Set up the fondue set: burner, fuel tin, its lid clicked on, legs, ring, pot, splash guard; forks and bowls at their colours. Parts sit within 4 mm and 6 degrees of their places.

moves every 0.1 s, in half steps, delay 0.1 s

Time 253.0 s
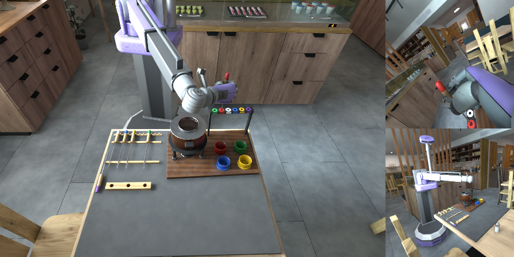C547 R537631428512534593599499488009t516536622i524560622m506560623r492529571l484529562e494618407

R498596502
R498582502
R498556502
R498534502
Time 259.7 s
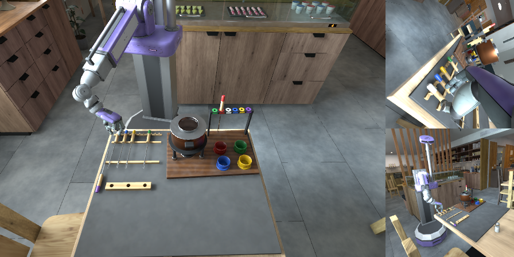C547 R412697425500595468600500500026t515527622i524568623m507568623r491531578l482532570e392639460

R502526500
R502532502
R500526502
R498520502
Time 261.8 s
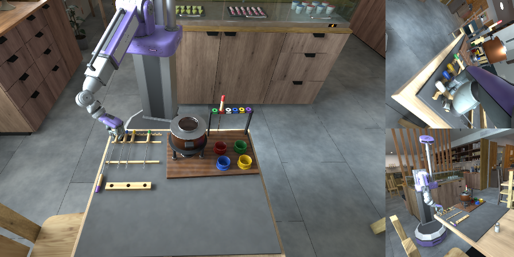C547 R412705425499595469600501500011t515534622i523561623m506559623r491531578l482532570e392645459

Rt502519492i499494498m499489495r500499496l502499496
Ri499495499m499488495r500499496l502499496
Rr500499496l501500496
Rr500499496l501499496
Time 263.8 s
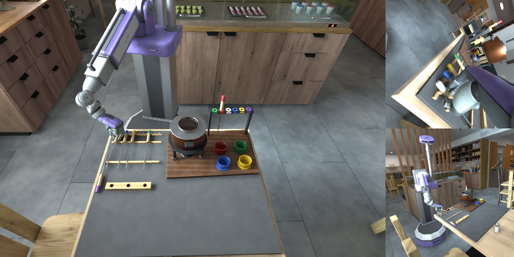C547 R412705425500595469600501501009t515534622i523559622m506558623r492529571l484529562e393645459

hold
R500488502
R500476502
R500460502
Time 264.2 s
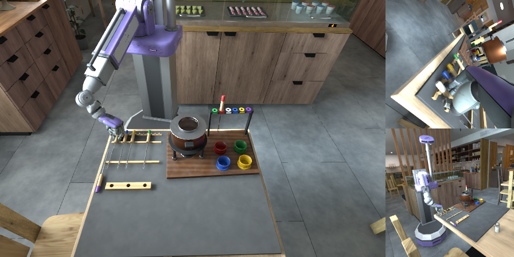C547 R412703425500595469600501501009t515535622i523559622m506558623r492529571l484529562e393643459

R500454500
R498460500
R498476502
hold
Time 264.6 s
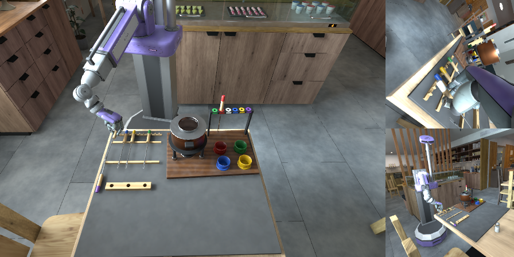C547 R412695425499595469600501500009t516535622i523559622m506558623r492529571l484529562e393637460

R500496500
hold
hold
R498498502
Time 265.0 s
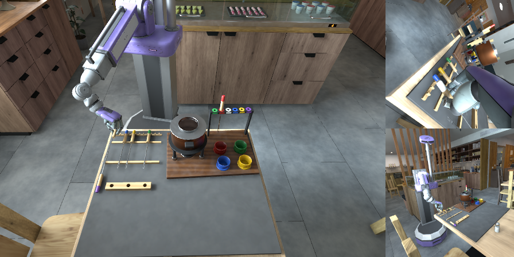C547 R412695425500595469600501500009t516535622i523559622m506558623r492529571l484529562e393637459

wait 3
R508488499
R515474494502500498500
R525458488505504495500
R534444481511510490500
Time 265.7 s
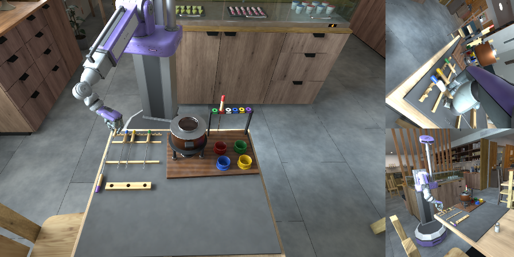C547 R415691424500595470600500500009t516535622i523559622m506558623r492529571l484529562e395633458

R545428473516514485500
R554416468521516481500
R560412467523518480500
R564412466523518478500
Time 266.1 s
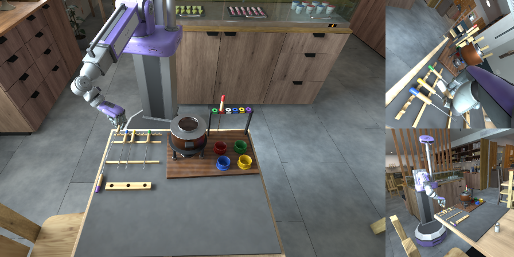C547 R425676419508598482599490489009t516535622i523559622m506558623r492529571l484529562e400622450

R566414468521518479500
R566414470523518478500
R569416474523518478500
R571418473523520478500
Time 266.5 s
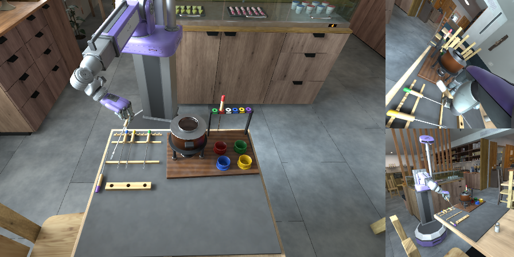C547 R439659413520598496595480474009t516535622i523559622m506558623r492529571l484529562e407611442

R573418475523520478500
R576422479523518478500
R576424483523518478500
R581426486523518478500
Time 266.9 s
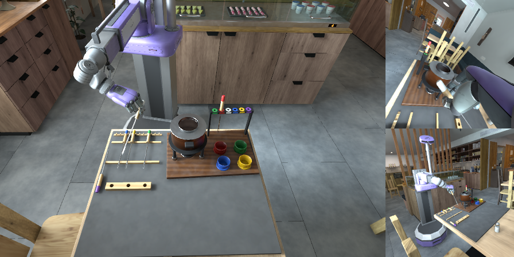C547 R455642408534594509587473458009t516535622i523559622m506558623r492529571l484529562e417601437

R581428490521518479500
R584430492521520479500
R586436495523520478500
R591438499523518478500
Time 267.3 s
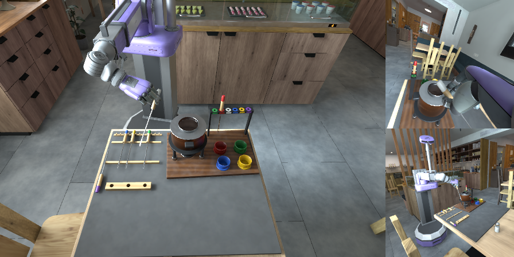C547 R473627406548586519576470442009t516535622i523559622m506558623r492529571l484529562e428594435

R592442505523518478500
R592446508523518478500
R595452514523520478500
R596460518521520481500
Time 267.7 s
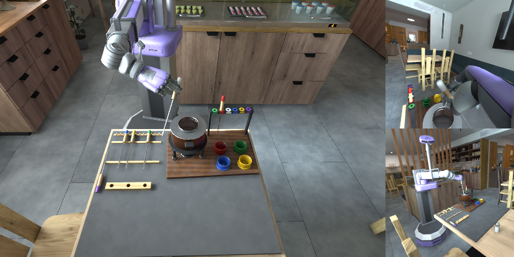C547 R493616407562574526563471428009t516535622i523559622m506558623r492529571l484529562e442590438

R599466526521518481500
R600472532523518478500
R599482538523520478500
R600490544523520478500
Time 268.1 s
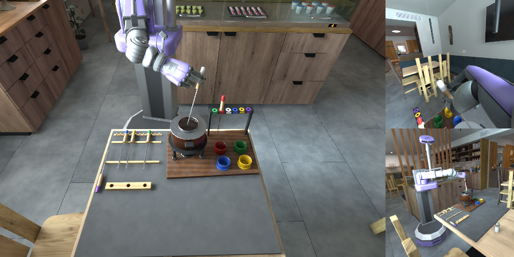C547 R515609413575560528550477416009t516535622i523559622m506558623r492529571l484529562e458590446

R598502550523520478500
R593510553523518480500
R579518553520516483500
R562524547516514485500
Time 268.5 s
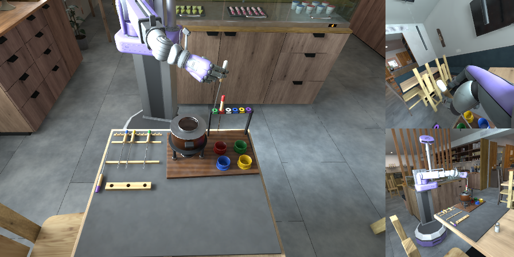C547 R535609422586544526535486408009t516535622i523559622m506558623r492529571l484529562e472596459

R542524538512512488500
R528520528509508491500
R515514518505504495500
R505508509
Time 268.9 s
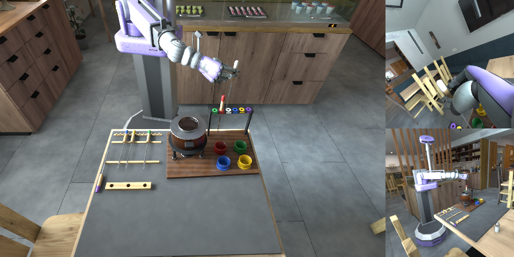C547 R544613429591535523527491404009t516535622i523559622m506558623r492529571l484529562e478601466

hold
R498500502500500500500
hold
hold
hold
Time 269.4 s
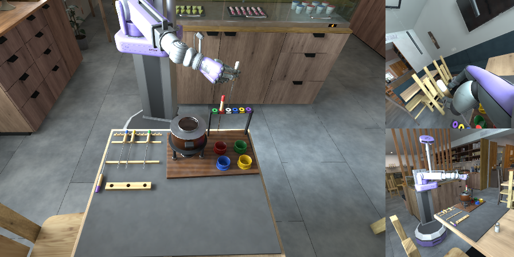C547 R545614430591535523527492404009t516535622i523559622m506558623r492529571l484529562e478602467

hold
hold
R496496501
hold
R496498503
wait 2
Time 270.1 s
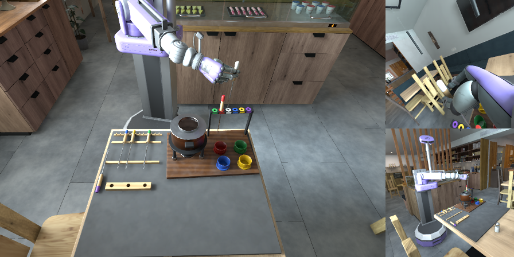C547 R544614430591535523527492404009t516535622i523559622m506558623r492529571l484529562e478602467

hold
R498502500500500498500
R498504500499502496500
R498504500499502496500
hold
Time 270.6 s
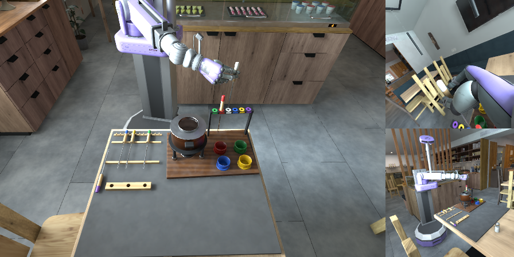C547 R545615430592533522526491404009t516535622i523559622m506558623r492529571l484529562e478603467

hold
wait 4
R500500500
R500500498
R500502498
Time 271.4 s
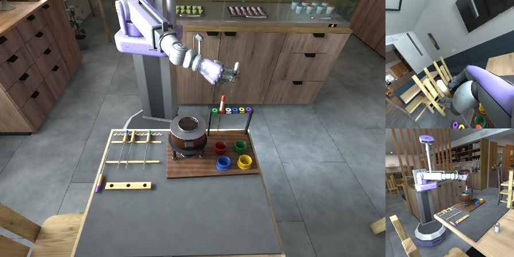C547 R545616430592533522526491404009t516535622i523559622m506558623r492529571l484529562e478603467

R498504500
R498508502
R496512503
R496518503498498498500
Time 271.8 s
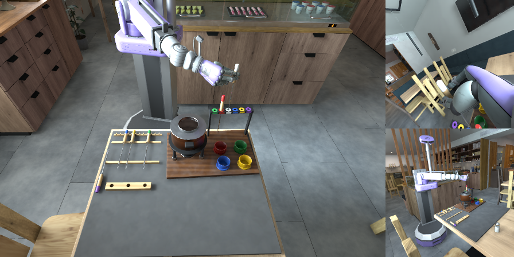C547 R545617430592533522526491404009t516535622i523559622m506558623r492529571l484529562e478605467

R496530503498496498500
R498556500500484500500
R500584498500472500500
R499600496500478500500
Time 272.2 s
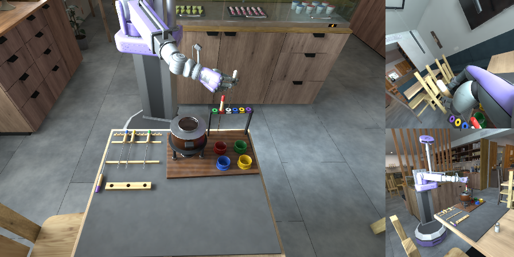C547 R545629430589532531536490407009t516535622i523559622m506558623r492529571l484529562e478615462

R498604498500490500500
R496596503
R496580501
R498556500
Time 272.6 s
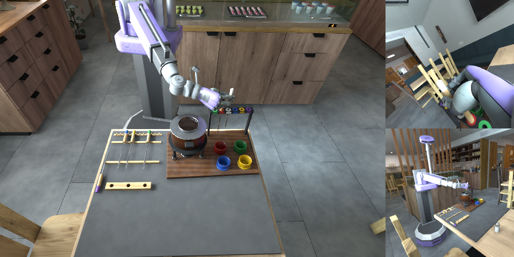C547 R545649430588532535540490409009t516535622i523559622m506558623r492529571l484529562e478632458

R498534500
R498516502
hold
hold
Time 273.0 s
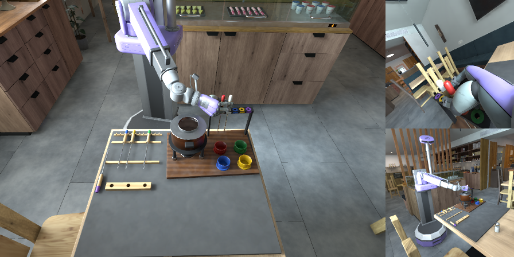C547 R545654430588532535540490409009t516535622i523560622m506558623r492529571l484529562e478636458

hold
Rt501509497i500498499m500495498r500500499l500500501
Rt501500500i500501500m500501500r499500500l500500499
Rt500499500r500500499l501500500
Rr500500499l501500500
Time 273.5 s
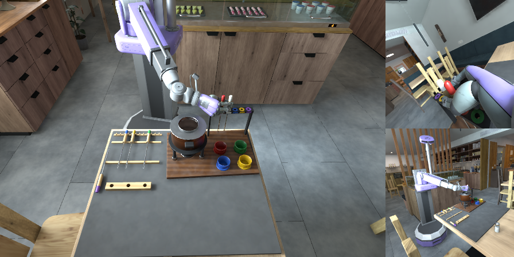C547 R545654430588532535540490409011t516534622i523561622m506560624r491529571l483529561e478636458

Rt499499500i500501501m500501500r501500500l500500501
hold
Rt500495499i500504500m500505499
Rt500494500i500506500m500508499r499501503l500500503
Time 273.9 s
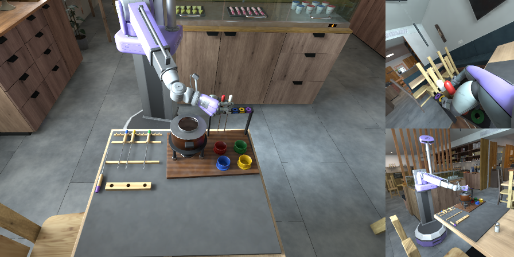C547 R545654430588532535540490409014t516533622i523562623m506561624r492529571l483529562e478636458

Ri500505500l499502505
Rt499498500m500503500r499501503l499502505
Ri501501500r500501503
Rr500501503l500501502
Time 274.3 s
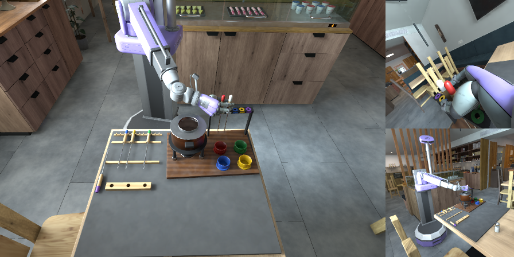C547 R545654430588532535540490409025t515527622i523567623m506568623r491530575l482531566e478636458

Rl500501502
Rl500501504
Rl500501503
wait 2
R487492496
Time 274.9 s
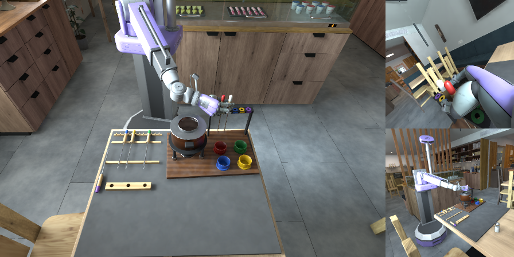C547 R545654430588532535540490409025t515528622i524568623m506568623r491531578l482532570e478636458

R473486492
R461476494502506502500
R453468499505510505500
R441464509508520511500
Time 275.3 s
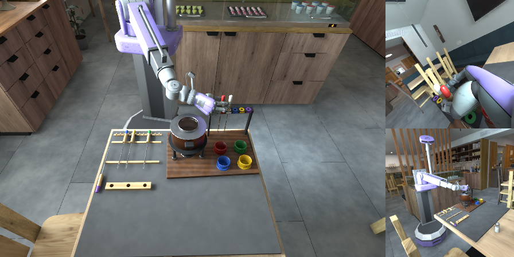C547 R538650428588533533537492407025t515528622i524568623m506568623r491531578l482532570e472631459

R429466511510528515500
R429470496513532516500
R433476470513534518500
R437486447515534518500
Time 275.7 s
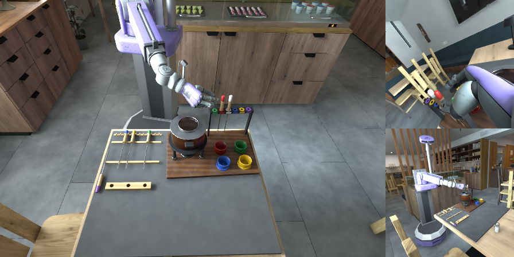C547 R524644426589542517517504401025t515528622i524568623m506568623r491531578l482532570e464620468

R440492436515532518500
R435496433513534518500
R432500437513534518500
R427504444513534518500
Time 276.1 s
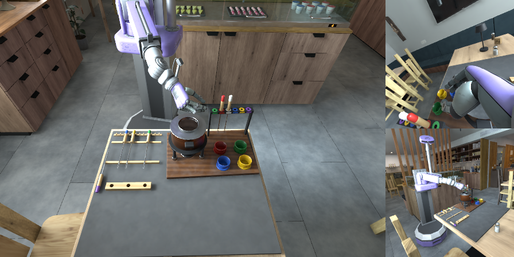C547 R511644412586552501493514401025t515528622i524568623m506568623r491531578l482532570e460613464

R422508449513534518500
R421512457513534518500
R418516464513534518500
R415522470515534518500
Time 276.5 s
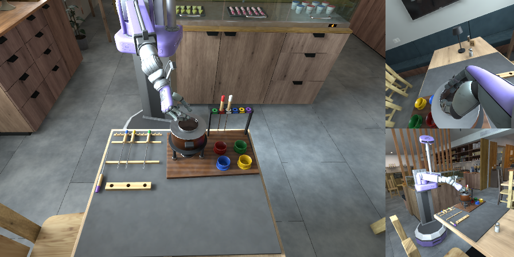C547 R494647403577562487468521408025t515528622i524568623m506568623r491531578l482532570e456610460

R412524477515534518500
R411528483513534520500
R412532491513534520500
R415534499515534520500
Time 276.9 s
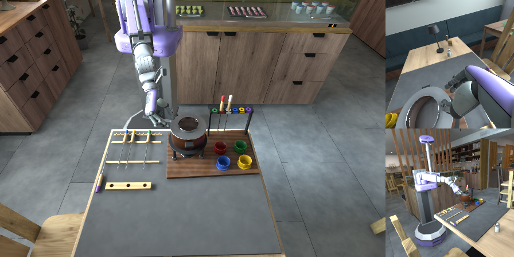C547 R476653398564573477445524420025t515528622i524568623m506568623r491531578l482532570e452609459

R416536506515534518500
R415540513513534518500
R414544519513534520500
R415548527515534520500
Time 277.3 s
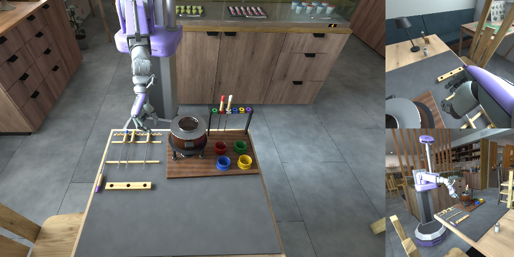C547 R458661400548582471425522438025t515528622i524568623m506568623r491531578l482532570e448612459

R416552535515534520500
R419554542515534518500
R423556550515534518500
R425558556515534520500
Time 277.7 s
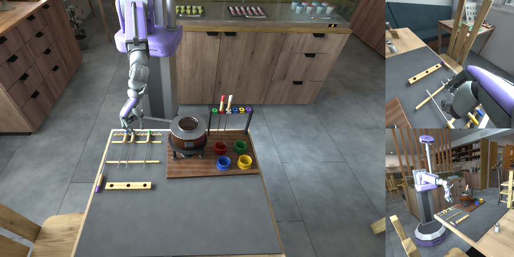C547 R441672408531590470410517460025t515528622i524568623m506568623r491531578l482532570e445619462

R428562561515534520500
R433564565515532518500
R439566566515532516500
R451562552515528516500
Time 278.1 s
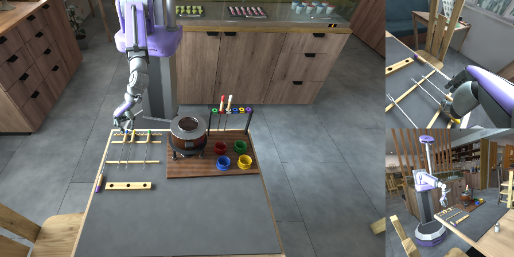C547 R427685420513596473402509482025t515528622i524568623m506568623r491531578l482532570e443628466

R465558536512524514500
R478546517510520511500
R487534508507514509500
R492520503505508505500
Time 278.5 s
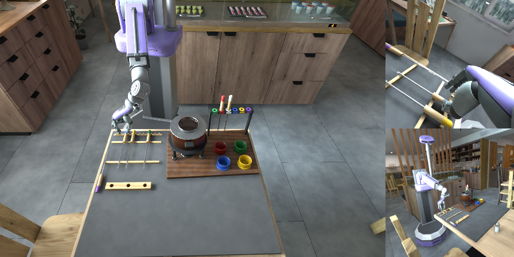C547 R421695425502598479400501497025t515528622i524568623m506568623r491531578l482532570e444637463

R498510500502504502500
R498504500
R498502500502502500500
R498500502
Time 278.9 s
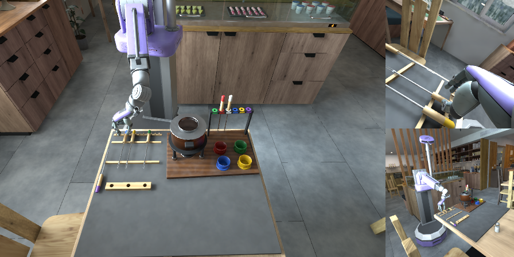C547 R421697425500598480400500499025t515528622i524568623m506568623r491531578l482532570e445639462

hold
hold
hold
R500510500
R500522500
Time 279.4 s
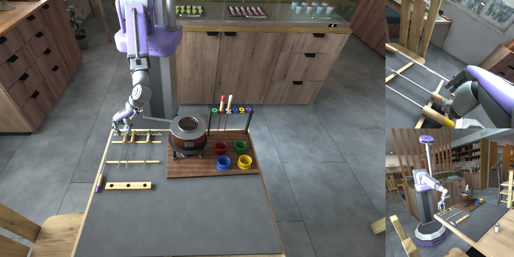C547 R421697425500598480400500499025t515528622i524568623m506568623r491531578l482532570e445639462

R500526502
R498524502
R498520502
R498516500
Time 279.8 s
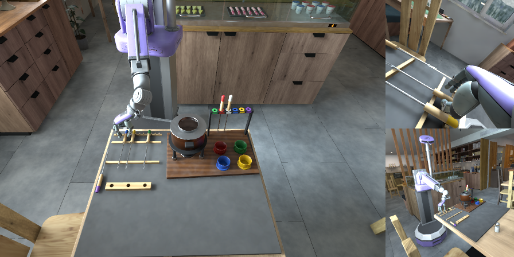C547 R421702425500598480400500499025t515528622i524568623m506568623r491531578l482532570e445644462

hold
hold
hold
Rt500503500i500494499m500496500
Rt500504500i500492499m500495500
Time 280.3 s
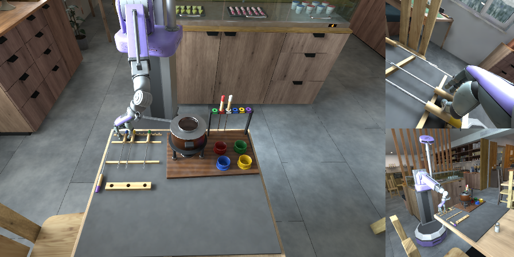C547 R421704425500598480400500499025t515528622i524568623m506568623r491531578l482532570e445645461

Rm501495500
Rt500504501m501495500
Rt500503500i500497499m500494499
Rt500504500i500495499m500494500
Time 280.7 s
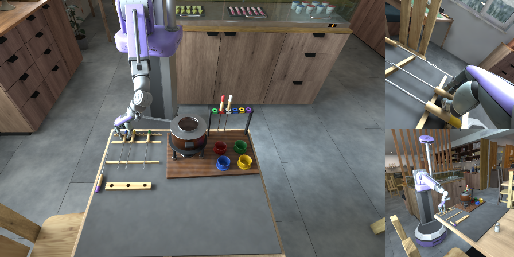C547 R421704425500598480400500499014t515532622i524560622m507561623r491531578l482532570e445645461

Rt500500499i500502501m500495500
Rt500506498m500499499
R498500502t501513495i499499499m499497497r500499496l501500498
Rt502519493i498493498m499493495l502499496
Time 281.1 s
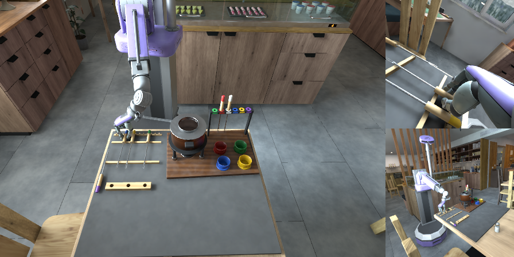C547 R421704425500598480400500499012t515533622i524561623m507559623r491531578l482532570e445645462

Rm499490495r500499496
Rt501515494r500499496l502499496
Rr500499496l501499496
Rr500499496l501499496
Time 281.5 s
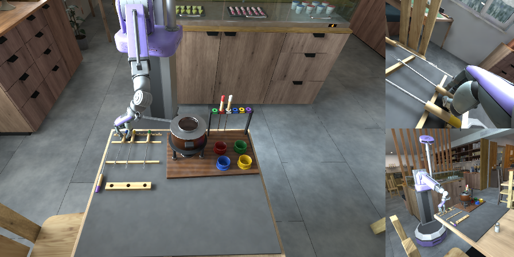C547 R421704425500598480400500499009t516535621i523561622m506559622r492530574l483531565e445645462

Rm500491496r500499496l501499496
Rr500499496l501499501
hold
hold
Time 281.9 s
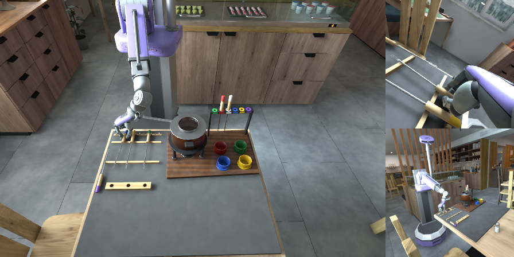C547 R421704425500598480400500499009t516535621i523561622m507559622r492529570l484529561e445645462

hold
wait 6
R498488500
R498476500
R498460502
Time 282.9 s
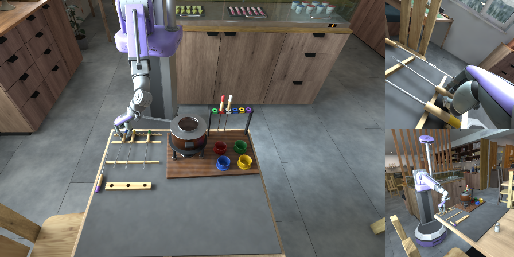C547 R421702425500598480400500499009t516535621i523561622m507559622r492529570l484529562e445643462

R498452502
R500460500
R500476500
hold
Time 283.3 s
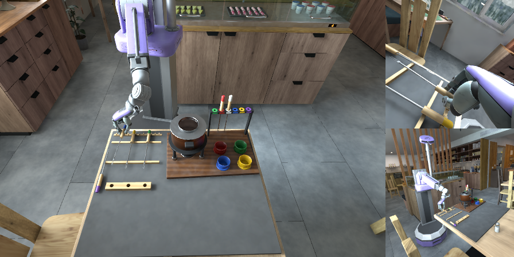C547 R421694425500598480400500499009t516535621i523561622m507559622r492529570l484529562e445637462

R498496502
hold
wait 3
R502486498501496504500
R507474493505492507500
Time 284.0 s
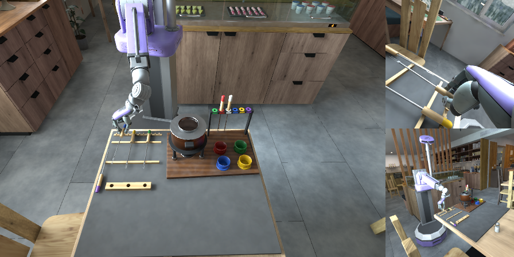C547 R421694425500598480400500499009t516535621i523561622m507559622r492529570l484529562e445636462

R518458487508488511500
R529444479510486513500
R541430474515482516500
R552420468517478520500
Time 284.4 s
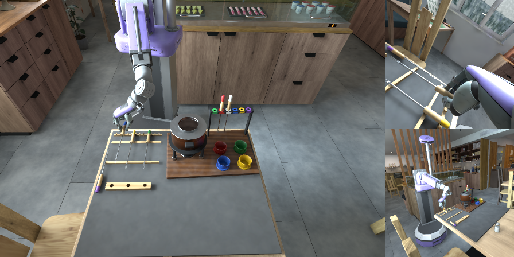C547 R426685422493599486401492490009t516535621i523561622m507559622r492529570l484529562e452629458

R557416465519474521500
R562416467520474523500
R564418468520474523500
R567420472519474521500
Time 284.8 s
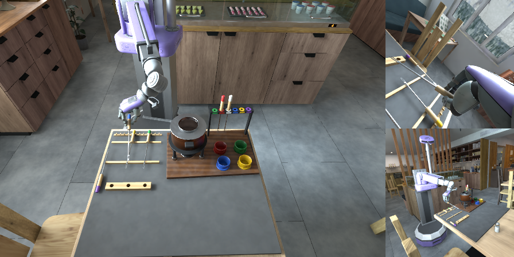C547 R438668416479598498407479471009t516535621i523561622m507559622r492529570l484529562e467618451

R571420473519474521500
R573422473518474524500
R575424475518474524500
R576426479519474521500
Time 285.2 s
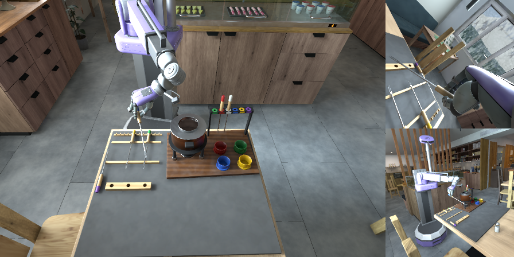C547 R452651410463593505418470451009t516535621i523561622m507559622r492529570l484529562e483608447

R578428482519474521500
R581430484520474523500
R583432488520474523500
R586434491520474523500
